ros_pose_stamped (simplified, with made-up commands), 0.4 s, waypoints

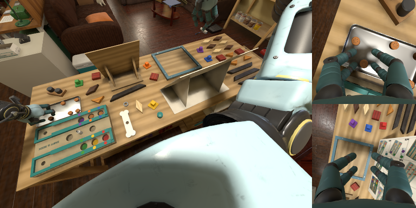R 543 -531 292, 6 -34 -94, -98 -17 0, 32, tips 19 -24 131, 19 24 131, -19 24 131, -19 -24 131. L 583 392 39, 41 11 -91, 26 -96 0, 32, tips 19 24 131, 19 -24 131, -19 -24 131, -19 25 131. Base. Camera 112 -31 558, 42 -23 -88, -47 -88 0
right_pose: {position: {x: 0.5434, y: -0.5307, z: 0.2919}, orientation: {x: 0.754, y: -0.633, z: 0.135, w: 0.111}}
right_gripper: {position: 0.0324}
right_thumb: {thumb_x: 0.0186, thumb_y: -0.0245, thumb_z: 0.1311}
right_index: {index_x: 0.0186, index_y: 0.0241, index_z: 0.1310}
right_middle: {middle_x: -0.0186, middle_y: 0.0241, middle_z: 0.1310}
right_ring: {ring_x: -0.0186, ring_y: -0.0241, ring_z: 0.1310}
left_pose: {position: {x: 0.5834, y: 0.3918, z: 0.0391}, orientation: {x: -0.967, y: -0.129, z: -0.215, w: 0.030}}
left_gripper: {position: 0.0317}
left_thumb: {thumb_x: 0.0186, thumb_y: 0.0240, thumb_z: 0.1313}
left_index: {index_x: 0.0186, index_y: -0.0238, index_z: 0.1310}
left_middle: {middle_x: -0.0186, middle_y: -0.0244, middle_z: 0.1310}
left_ring: {ring_x: -0.0186, ring_y: 0.0246, ring_z: 0.1308}
base: {forward: 0.0000, left: 0.0000, turn_left: 0.000}

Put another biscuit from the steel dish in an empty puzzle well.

right_pose: {position: {x: 0.5436, y: -0.5307, z: 0.2918}, orientation: {x: 0.754, y: -0.633, z: 0.134, w: 0.111}}
right_gripper: {position: 0.0328}
right_thumb: {thumb_x: 0.0186, thumb_y: -0.0250, thumb_z: 0.1309}
right_index: {index_x: 0.0186, index_y: 0.0244, index_z: 0.1311}
right_middle: {middle_x: -0.0186, middle_y: 0.0244, middle_z: 0.1311}
right_ring: {ring_x: -0.0186, ring_y: -0.0244, ring_z: 0.1311}
left_pose: {position: {x: 0.5846, y: 0.3918, z: 0.0254}, orientation: {x: -0.968, y: -0.128, z: -0.216, w: 0.030}}
left_gripper: {position: 0.0318}
left_thumb: {thumb_x: 0.0186, thumb_y: 0.0243, thumb_z: 0.1314}
left_index: {index_x: 0.0186, index_y: -0.0238, index_z: 0.1312}
left_middle: {middle_x: -0.0186, middle_y: -0.0244, middle_z: 0.1309}
left_ring: {ring_x: -0.0186, ring_y: 0.0250, ring_z: 0.1305}
base: {forward: 0.0000, left: -0.0001, turn_left: 0.000}
